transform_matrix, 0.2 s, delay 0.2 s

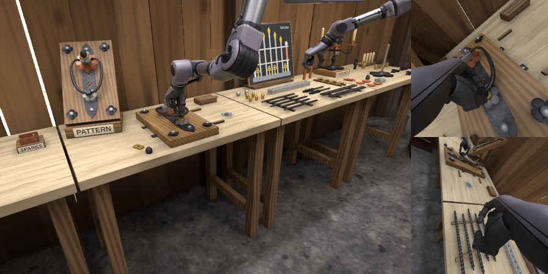R 231 -299 1032, 0 0 -100, 62 78 0, 7, tips 16 31 109, 22 61 110, 5 44 74, -11 40 66, -27 37 60. L 351 406 910, -14 -3 -99, -99 1 14, 15, tips 15 -30 124, 22 -61 125, 5 -61 124, -12 -43 56, -28 -41 51. Base. Camera -672 890 1323, 78 -46 -43, -52 -85 -3
right matrix: -0.783 0.622 0.003 0.231 0.622 0.783 0.000 -0.299 -0.003 0.002 -1.000 1.032; gripper: 0.007; thumb: 0.016 0.031 0.109; index: 0.022 0.061 0.110; middle: 0.005 0.044 0.074; ring: -0.011 0.040 0.066; little: -0.027 0.037 0.060
left matrix: -0.008 -0.990 -0.144 0.351 -0.999 0.012 -0.030 0.406 0.031 0.143 -0.989 0.910; gripper: 0.015; thumb: 0.015 -0.030 0.124; index: 0.022 -0.061 0.125; middle: 0.005 -0.061 0.124; ring: -0.012 -0.043 0.056; little: -0.028 -0.041 0.051
base: 0.000 0.000 0.000

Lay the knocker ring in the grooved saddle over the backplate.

right matrix: -0.783 0.622 0.003 0.231 0.622 0.783 0.000 -0.299 -0.002 0.002 -1.000 1.032; gripper: 0.006; thumb: 0.016 0.031 0.108; index: 0.022 0.061 0.109; little: -0.027 0.038 0.059
left matrix: -0.008 -0.990 -0.144 0.350 -1.000 0.012 -0.028 0.407 0.030 0.144 -0.989 0.902; gripper: 0.000; thumb: 0.022 -0.073 0.102; index: 0.020 -0.036 0.113; middle: 0.005 -0.036 0.109
